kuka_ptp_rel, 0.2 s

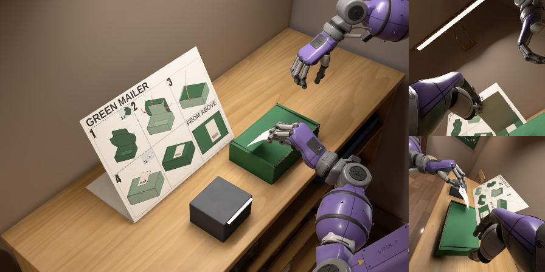R joints 100 51 -62 90 94 -70 -25, 569 -183 187, 0 0 -100, 51 86 0, 30, tips 15 25 125, 21 69 125, 4 70 125, -12 70 122. L joints 64 39 -73 123 -53 -71 89, 541 60 176, 89 -8 -45, -45 3 -89, 0, tips 15 -41 124, 21 -52 126, 5 -52 125, -12 -47 122. Torso joints 411. Base. Camera 150 934 1035, 42 -60 -68, -82 -58 0

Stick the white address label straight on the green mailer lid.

R: GRIP(29.7)
L: PTP_REL {A1 1.47, A2 -8.04, A3 -0.65, A4 -5.72, A5 -0.08, A6 -0.51, A7 -2.37}
